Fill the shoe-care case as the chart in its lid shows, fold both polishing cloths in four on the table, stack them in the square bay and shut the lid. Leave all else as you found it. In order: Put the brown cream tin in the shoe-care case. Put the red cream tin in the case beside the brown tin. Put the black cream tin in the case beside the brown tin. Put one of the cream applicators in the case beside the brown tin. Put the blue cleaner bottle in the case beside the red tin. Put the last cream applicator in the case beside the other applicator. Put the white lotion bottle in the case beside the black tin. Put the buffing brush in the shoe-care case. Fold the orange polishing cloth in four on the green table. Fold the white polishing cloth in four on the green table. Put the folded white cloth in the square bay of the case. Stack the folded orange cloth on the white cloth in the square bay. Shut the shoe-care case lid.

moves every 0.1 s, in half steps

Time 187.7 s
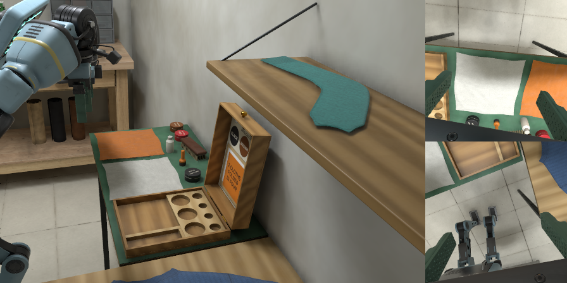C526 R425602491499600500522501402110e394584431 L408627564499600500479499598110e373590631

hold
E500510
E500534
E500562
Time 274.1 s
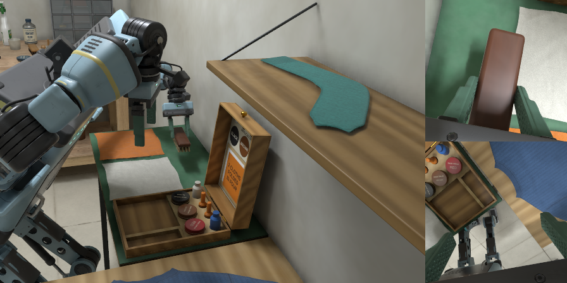C526 R467602466500600501493501400110e420584417 L478672603513587453403500475047e410628677

L472482423498526499500
L478488423500528500500
L484492423500530500500
L486496423499530502500
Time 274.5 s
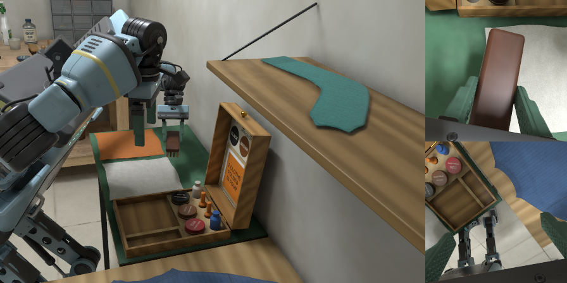C526 R467602466500600501493501400110e420584417 L473669586502587451400500496047e422623672

L488500424500530500500
L491500423500530500500e566472458
L490500424500530500500
L489498422500532500500
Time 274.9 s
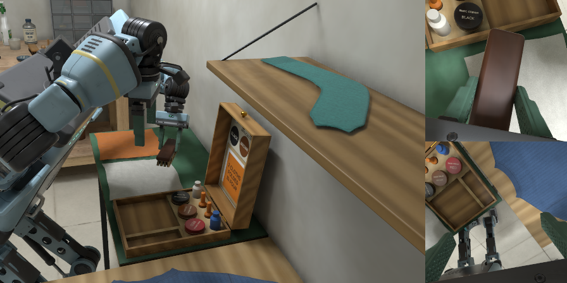C526 R467602466500600501493501400110e420584417 L470669569490587452402500520047e437618662

L489498422498532499500
L490500424498530499500
L490500424500530500500e558488433
L488498424500530500500e557488425
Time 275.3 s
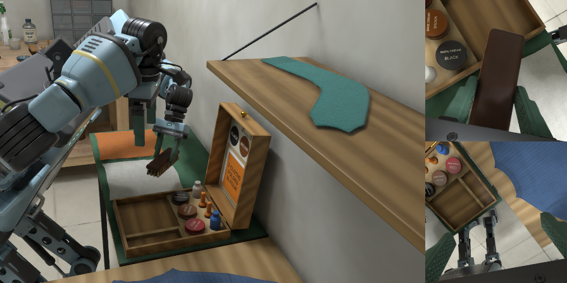C526 R467602466500600501493501400110e420584417 L468669554480587455408500540047e451616648

L489498422500530500500e553494422
L491502423500530500500e548496418
L493504421500530500500
L498504420500528500500
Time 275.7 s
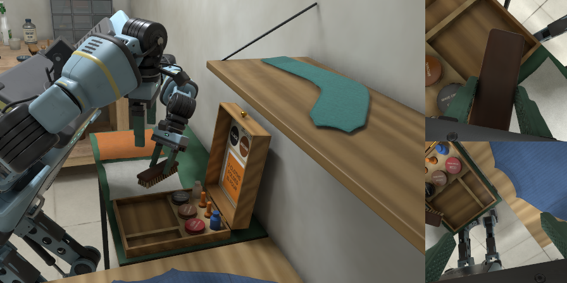C526 R467603465499600501493500400110e420585417 L465670534468587462422499563047e462615630

L503504418498526499500
L503508416498526499500
L506510414500526500500e523508398
L507510415500526500500
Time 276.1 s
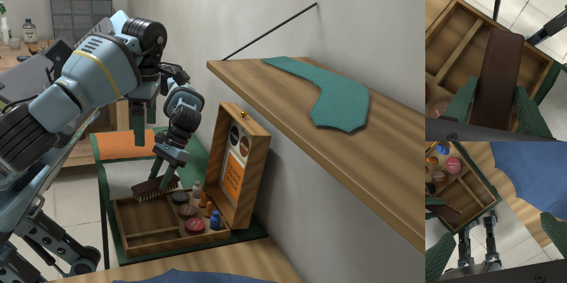C526 R467602466500600501493501400110e420584417 L466671515461587469437499577047e469617608

L508510413501526498500
L506512412500526500500
L506510414500526500500
L506510421499524498500
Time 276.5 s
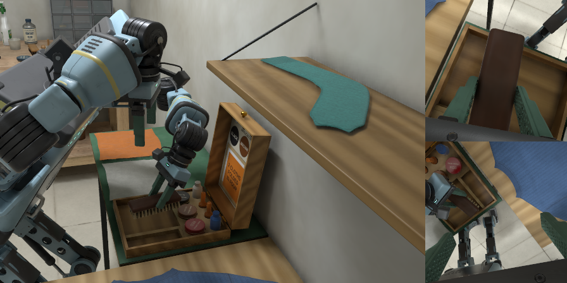C526 R467602465500600501493501400110e420584417 L467673496455587478454499589047e470622583

L506508429499520498500
L505506447500514500500
L503504466500510500500
L502502484
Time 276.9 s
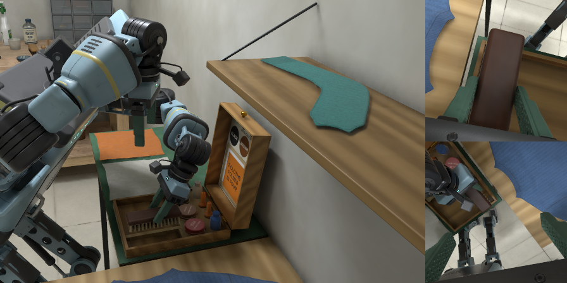C526 R467602465500600501493501400110e420584417 L468675484453587483465500594047e465625565

hold
hold
hold
L502506501
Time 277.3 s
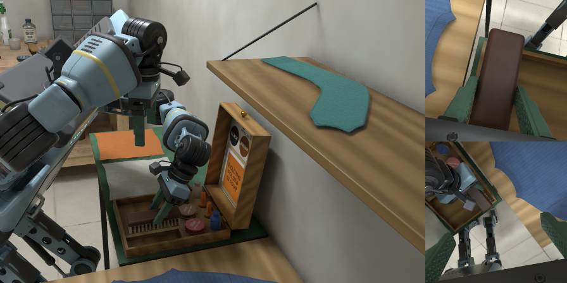C526 R467602466500600501493501400110e420584417 L468675484453587483466500594047e465625565

L502514501
L500524500
L500530500
L499534502
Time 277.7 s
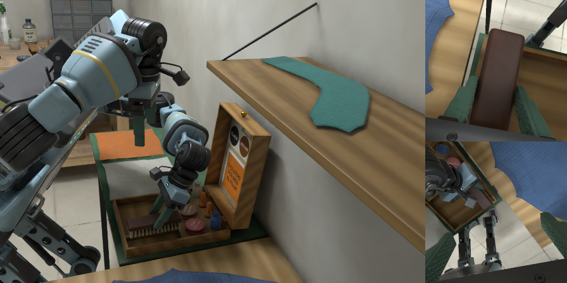C526 R467602465500600501493501400110e420584417 L468679484453587483466500594047e465628565

L501532502
L501524502
L500516500
L500508500
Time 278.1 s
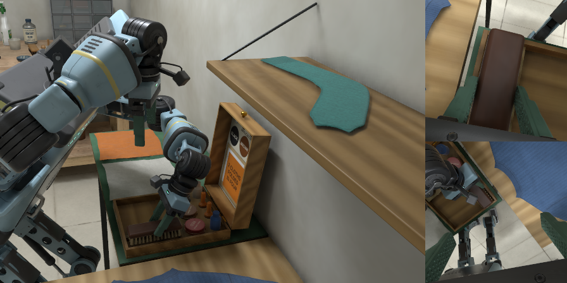C526 R467602465500600501493501400110e420584417 L468686484453587483466500594047e465631565

hold
hold
L500500500
L500504500
L498506499
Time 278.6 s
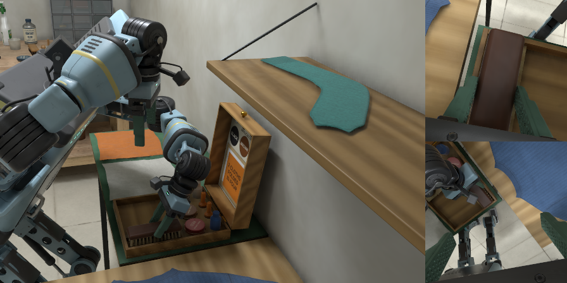C526 R467602465500600501493501400110e420584417 L468687484453587483466500594047e465632565

L498508499
L500510500
L500510500
L500510500
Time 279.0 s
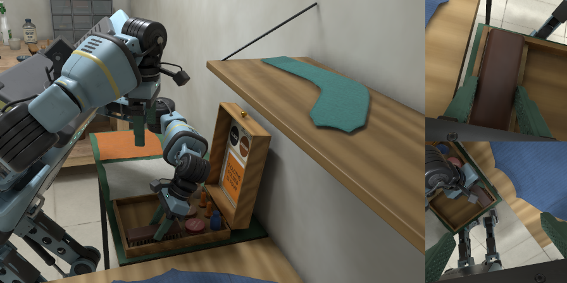C526 R467602465500600501493501400110e420584417 L468689484453587483466500594047e465633565

L500512500
L502510501
L502508501
hold
hold
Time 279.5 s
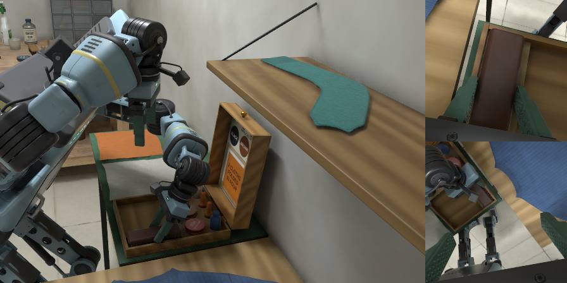C526 R467602466500600501493501400110e420584417 L468690484453587483466500594047e465634565

hold
L500500500
L500500500500502500513
hold
L500498500500500500500
hold
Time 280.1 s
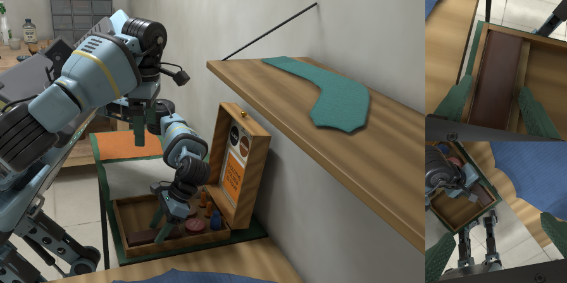C526 R467602465500600501493501400110e420584417 L468690484453587483466500594060e465634565

L500498500
L500492500
L499478502
L499458504
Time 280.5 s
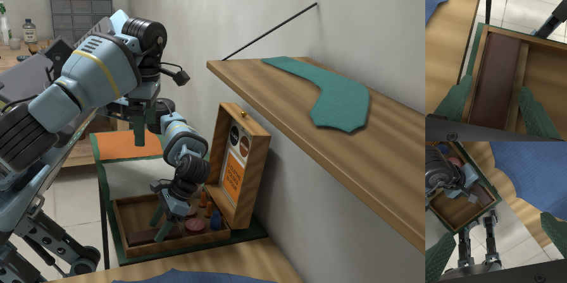C526 R467602465500600501493501400110e420584417 L468688484453587483466500594060e465633565

L496440507
L492432514
L492436521
L496462515
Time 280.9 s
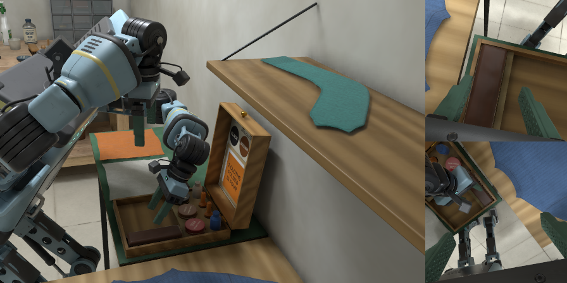C526 R467602465500600501493501400110e420584417 L467674487453587483466500594060e467625569

L496488505
L498500499
hold
hold
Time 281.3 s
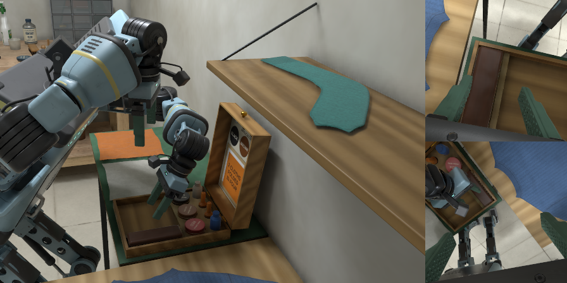C526 R467602465500600501493501400110e420584417 L467673488453587483466500594060e467625570

hold
R499506502500500500460 L499498510501494498492
R499514504500500500460 L500496523501486498500
R498524506501500498460e507518490 L500494537501478496492
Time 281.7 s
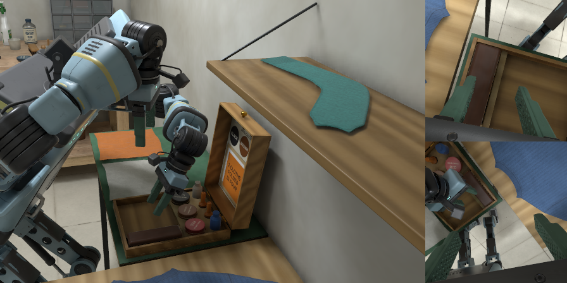C526 R467604466500600501493501400095e420585416 L467672490455587481461500592052e468624574

R498530506499500498460e512526487 L499494548503472497492
R498534506499500498460 L497492555503466497491
R497536510501500498500 L496492559504464495500e504468590
R497538510501500498500 L496492559504464495500e498466580
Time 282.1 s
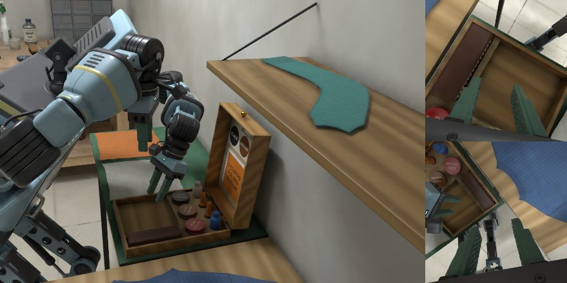C526 R466612468502600500493500400040e421589413 L466671503466590472437500578039e470618592

R497538510501500498500 L498490560504464495500e492464581
R497536510501500498500 L498492560505464497500e488466571
R497536510 L498490558505464497500
R497536510499500498500 L496494557505464497500
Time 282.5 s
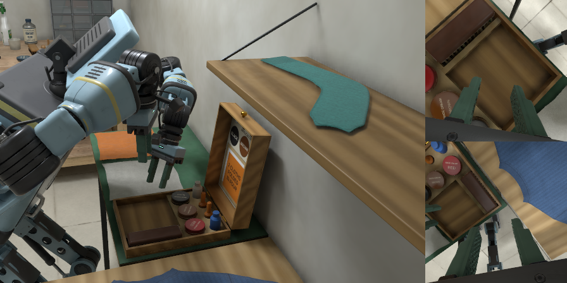C526 R466620470503600500493501400040e422592411 L466669515476591467420500560039e468611609

R497536510 L496492557505466497500
R497536512501500498500 L497494555505466497500
R499536512501500496500 L497494553505464497500
R498534514 L498496549507464498500
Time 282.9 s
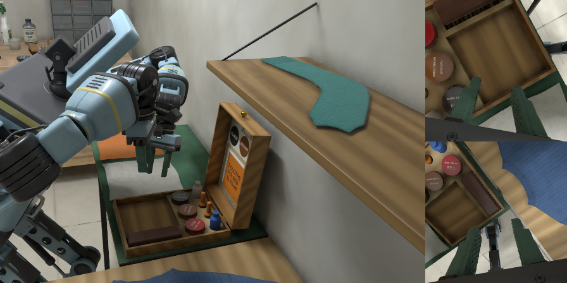C526 R465629472505600500493500400040e422595410 L465667529489593466406501533039e462605622

R496534513501500498500e515524498 L500496546506464500500e473468536
R496536513499500498500 L498498543506464500500
R498536514 L497500541506464500500
R498534516501500498500 L497500539506464500500
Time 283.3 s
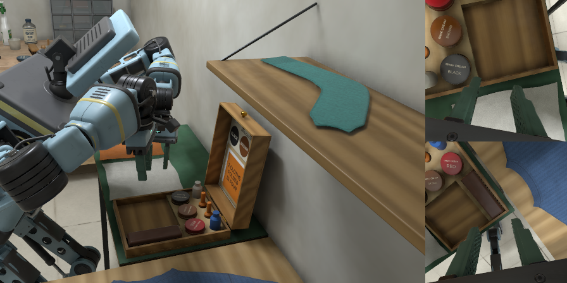C526 R464636476507600499493500400040e425599410 L464667538498595468400500506039e457599630

R497534518501500496500 L498502535506464500500e485494525
R497534518 L499502533506464502500e491508524
R497532518501500498500 L500502531504464501500e493514525
R496532520499498498500 L500504531504464501500e494514521
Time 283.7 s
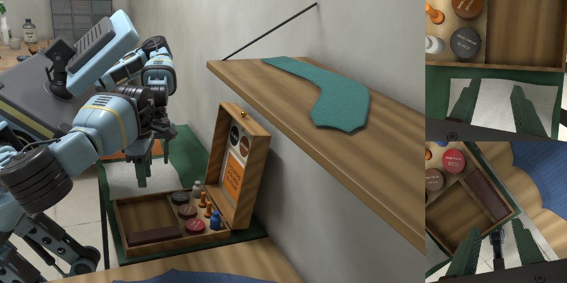C526 R464644479509600500493500400040e427601410 L464668545506596473402500478039e454599635

R495534519 L498504531506464502500
R496532520501500498500 L498504529505464504500
R496532520501500496500 L499504527505464504500e498514514
R496532522 L499504525504464501500
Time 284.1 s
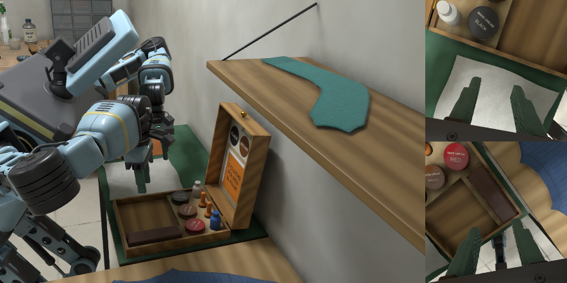C526 R463650483511599499493500400040e430603412 L464668551510597478410500455039e453601639

R495530524501500498500 L500506523504464501500
R496530522 L499504518503464503500
R496532522501500498500 L498506514503462503500
R497530524499500496500 L500506508503462503500
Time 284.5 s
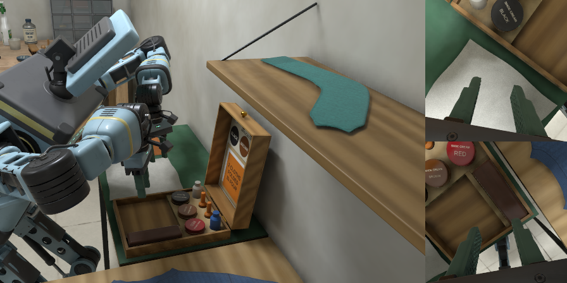C526 R462658489512599499493500400040e434604415 L464670555515598485429500429039e452600639

R497528526 L499506504501464502500e510510493
R495528526501500498500 L498506501501464502500
R495528526501500498500e517500519 L498510501501464502500
R495528526501500498500e519500522 L499508498500464500500
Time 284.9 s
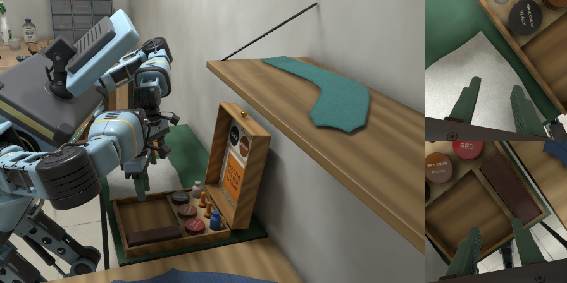C526 R461664495514599499493500400040e438605419 L463671555517598491451500413039e454601637

R495528526e519502522 L497508495499464502500
R495528526501500498500 L497508495501464502500
R497528526499500496500 L498508493501464502500
R495526524 L500506494499466502500
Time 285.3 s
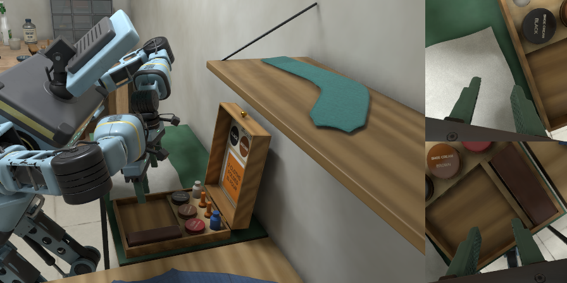C526 R460670500516599499493500400040e443606424 L463673554517598495474500403039e456599632

R495522524 L499506496499470502500
R497518518 L499504496500476500500
R499512510501500498500 L499504498500484500500
R499504504
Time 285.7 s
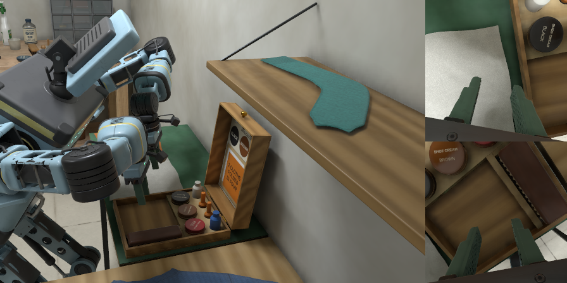C526 R459674503517598498493500400040e446607428 L463674553517598499493500400039e457599629

R499500502
L500500500500500500500
R500500500
B499500501
B495501509
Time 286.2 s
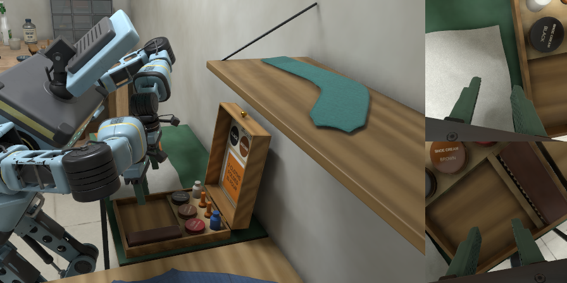C526 R459674504517598499493500400040e446607429 L463674554517598499494500400039e457599629

B488504523
B480506539
B472508552
B467509562
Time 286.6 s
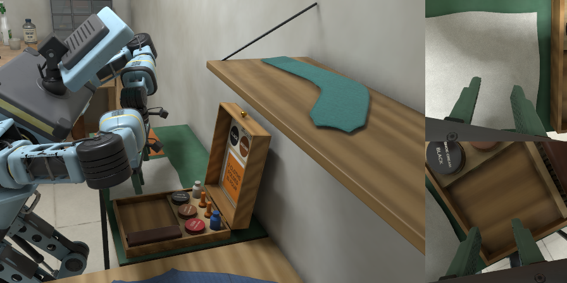C526 R453674520517598501506500400040e449607441 L450674570517599501506500400039e438599641

B464509567
B464509568
B467508564
B471507557
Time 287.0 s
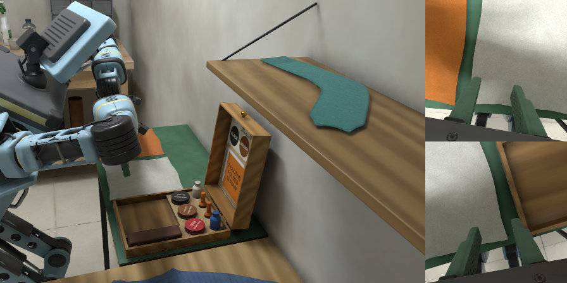C526 R438674543517598504526500403040e451607465 L425674591517598504526500404039e400599659

B476506545
B484505531
B493502515
B499502503
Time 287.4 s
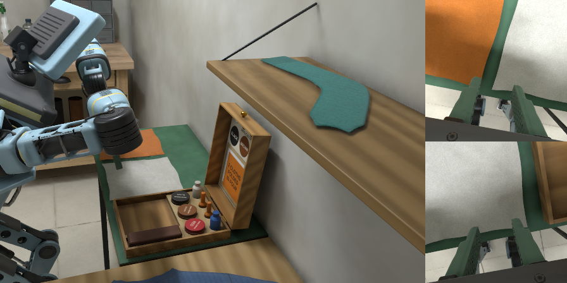C526 R431674551517598506534500406040e450607476 L415674598517598506534500406039e379599664

B501505499
B501510499
B500515500
B499520500
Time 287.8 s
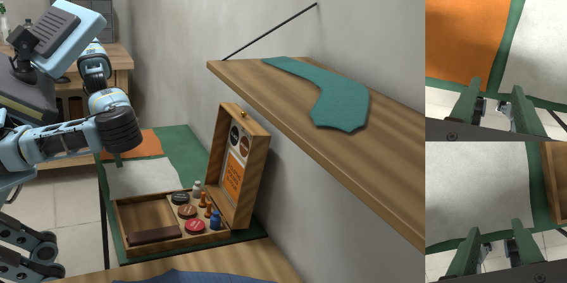C526 R431674555517598506534500406040e449607480 L414674602516598506534500406039e379599668

B499524500
B500527500
B500530501
B500533501
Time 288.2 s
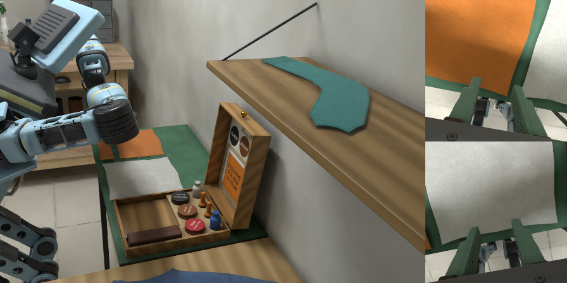C526 R426674567516598506534500406040e445607491 L409674614516598506534500406039e374599679

B500535500
B500536500
B500536500
B500536500
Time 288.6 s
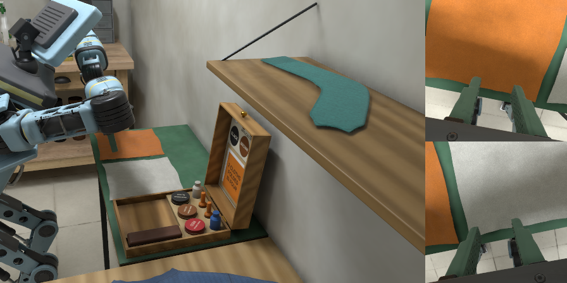C526 R422674580517598506534500406040e440607506 L405674627516598506534500406039e369599694

B500535500
B500534500
B500532500
B500530500
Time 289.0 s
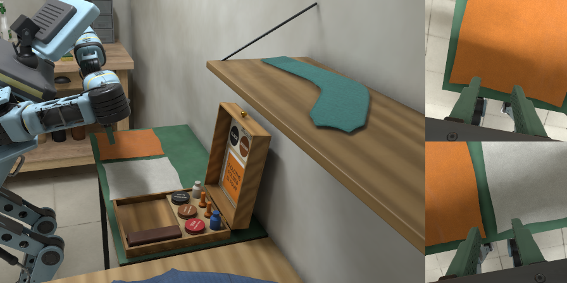C526 R416674596517598506534500406040e435607520 L399674643516598506534500406039e364599708

B500526501
B500522501
B500519500
B500514500
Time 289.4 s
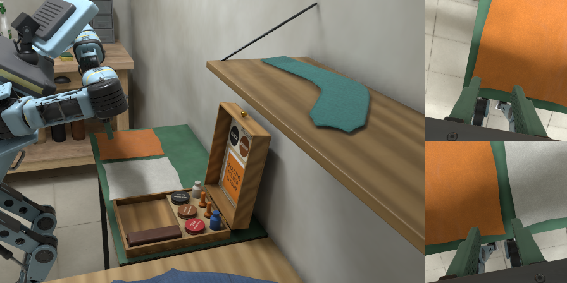C526 R413674605517598506534500406040e431607530 L396674652516598506534500406039e360599718

B500510500
hold
hold
hold
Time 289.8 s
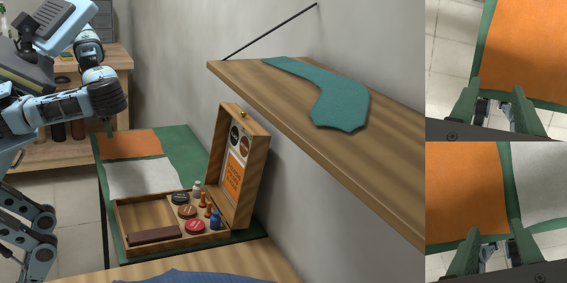C526 R412674607517598506534500406040e431607533 L395674654516598506534500406039e359599720

hold
hold
hold
E490502
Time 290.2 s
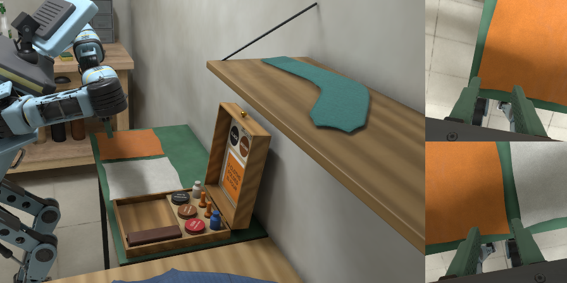C526 R412674607517598506534500406040e431607532 L395674654516598506534500406039e359599720

E466507
E439512
E425515
E434513
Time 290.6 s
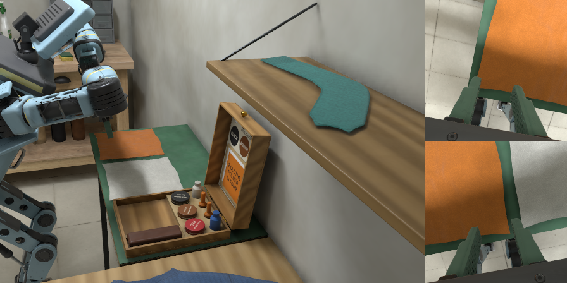C526 R412674607517598506534500406040e431607532 L395674654516598506534500406039e359599720

hold
hold
hold
hold
hold
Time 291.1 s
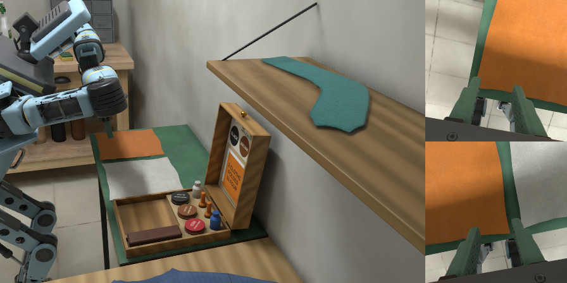C526 R412674607517598506534500406040e431607532 L395674654516598506534500406039e359599720

hold
hold
R500502500499506502500 L500502500500506500500
R500504500499514504500 L497504501500514500500
R499508497499522504500 L497508503500522500500
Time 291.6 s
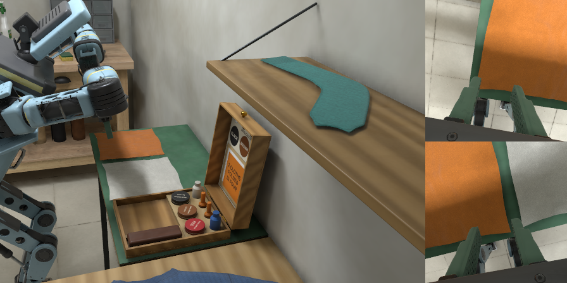C526 R412674607515599504529500404040e431607533 L395674654517598505529500404039e359599721

R499510497500528506500 L497510503500528500500
R499512497499532508500 L497512501500532500500
R499512497499534508500 L497512501500534500500
R499512497499536508500 L497512503500536500500
